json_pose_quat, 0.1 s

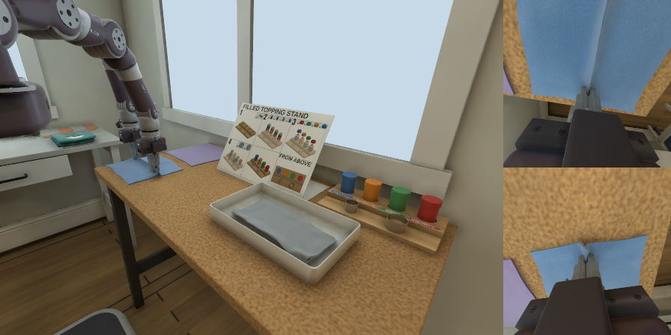R 444 117 28, -1 0 -100, -100 -1 1, 5. L 449 309 29, 1 0 -100, -100 0 -1, 5. Base. Camera 74 -778 393, 66 65 -37, 70 -71 2
{"right": {"position": [0.444, 0.117, 0.028], "rotation": [0.002, 0.709, -0.705, -0.003], "gripper": 0.005}, "left": {"position": [0.449, 0.309, 0.029], "rotation": [0.001, -0.708, 0.706, -0.003], "gripper": 0.005}, "base": [0.000, 0.000, 0.000]}

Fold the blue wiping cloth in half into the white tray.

{"right": {"position": [0.444, 0.117, 0.059], "rotation": [0.004, 0.708, -0.706, -0.001], "gripper": 0.006}, "left": {"position": [0.448, 0.309, 0.060], "rotation": [0.001, -0.708, 0.706, 0.003], "gripper": 0.004}}
